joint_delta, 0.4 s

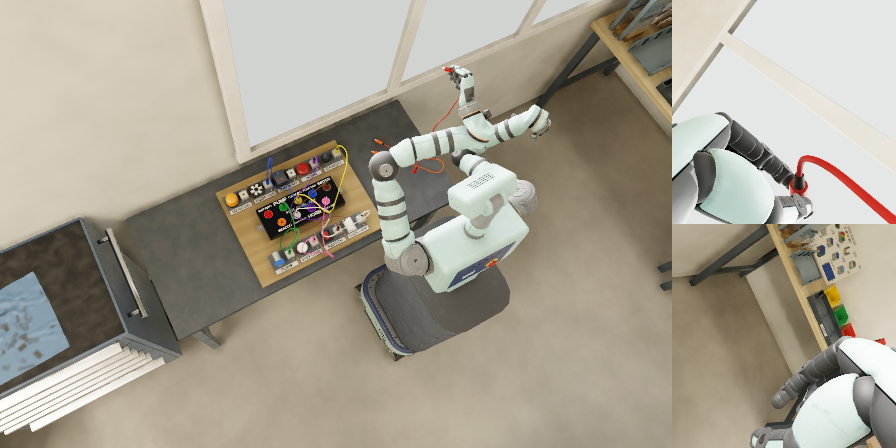R joints 68 5 65 132 -36 -122 8, 270 -521 1058, -25 -4 -97, 17 -99 0, 11, tips 13 23 104, 13 55 105, 5 37 62. L joints 132 29 -58 95 58 -122 109, 450 -88 1486, 96 3 -29, -29 11 -95, 1, tips 13 -29 105, 14 -48 106, 6 -38 52. Torso joints 243. Base. Camera -154 722 2694, 26 -22 -94, -47 -88 7

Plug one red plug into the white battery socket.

Rt500500500i499501500m500500500 L500500500500500500500499t503476489i504522489m500500500 B500500500
